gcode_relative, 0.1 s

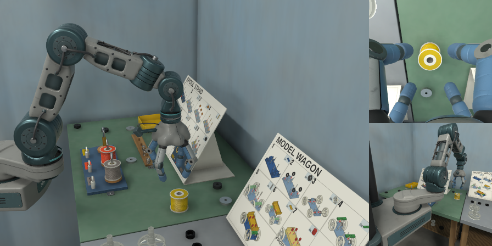R 577 -56 942, 0 0 -100, 51 86 0, 74, tips 0 -47 157, 47 0 157, 0 46 157, -47 0 157. Base. Camera 579 -1131 1544, 3 92 -39, 100 -4 0

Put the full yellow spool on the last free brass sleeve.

G91 G1 X4.8 Y1.8 Z-10.0
